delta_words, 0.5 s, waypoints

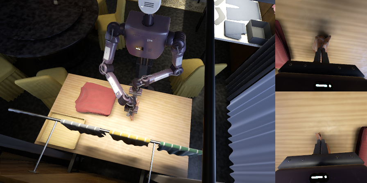R -4 1353 457, -4 98 -17, -98 0 20, 3. L 31 1354 618, -4 98 -20, 98 0 -21, 3. Base. Camera 2265, 4 89 45, 100 -4 0

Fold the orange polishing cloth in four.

R left 3 down 12 away 1 tipaway 0 open 3 L left 2 down 12 away 1 tipaway 0 open 3 B500500500
